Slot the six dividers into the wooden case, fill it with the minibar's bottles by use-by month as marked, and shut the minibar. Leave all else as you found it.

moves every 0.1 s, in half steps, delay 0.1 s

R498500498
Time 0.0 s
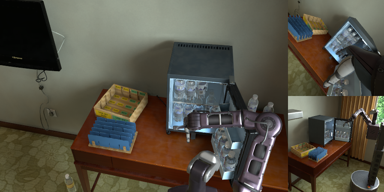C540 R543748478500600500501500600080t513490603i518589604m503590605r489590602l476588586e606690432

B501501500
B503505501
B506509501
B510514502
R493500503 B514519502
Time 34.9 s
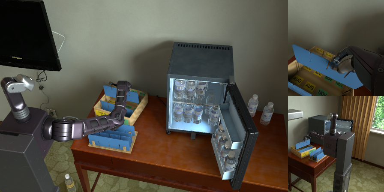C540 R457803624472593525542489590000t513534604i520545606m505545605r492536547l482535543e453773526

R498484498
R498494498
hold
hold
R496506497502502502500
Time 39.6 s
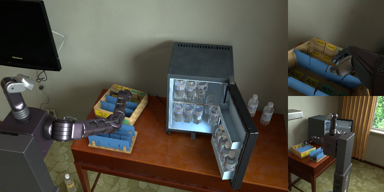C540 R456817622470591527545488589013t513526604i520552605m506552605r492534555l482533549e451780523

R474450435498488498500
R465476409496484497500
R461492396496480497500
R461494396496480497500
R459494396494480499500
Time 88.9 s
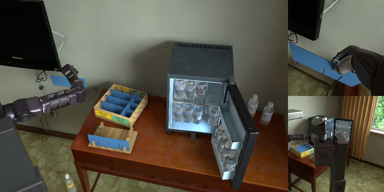C540 R363797656470594516527492596000t512533604i520544605m505545605r492535547l482534543e400756564

hold
hold
hold
hold
hold
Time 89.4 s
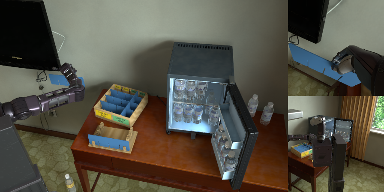C540 R363797656470594516527492596000t512533604i520544605m506545605r492536547l482535543e399757565

hold
hold
R514498490500508500500
R529498485500518500500
R546498477502528500500
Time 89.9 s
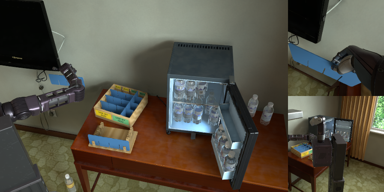C540 R366797655471594518533492594000t512533604i520544605m506545605r492536547l482535543e401755564

R557498473502534500500
R564498470500538500500
R562498470500538500500
R562498470500538500500
R564498470500540500500
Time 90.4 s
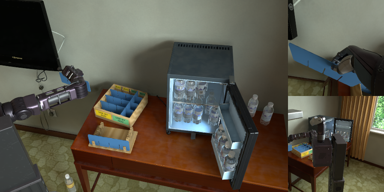C540 R380797649477594526558491581000t512533604i520544605m506545605r492536547l482535543e406742558

R564500470500538500500
R564498470500538500500
R564498470500540500500
R564498470500540500500i499496499r500501500
R564500470500538500500
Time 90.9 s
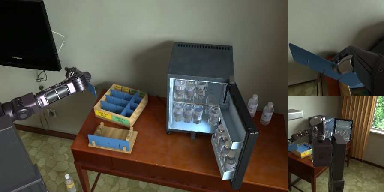C540 R398797642487594533583492556000t512533604i520544605m506545605r492536547l482535543e407731556

R564498472500538500500
R562498472500538500500
R562498472500538500500
R564498470500538498500
R564498472500540498500
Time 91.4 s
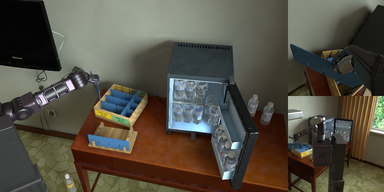C540 R417797634500593536597492521000t513533604i521545605m506545605r492536547l482535543e407727555

R564500472502540500500
R562500472502538500500
R562498472500538500500
R562498472500538500500
R564500472500540500500
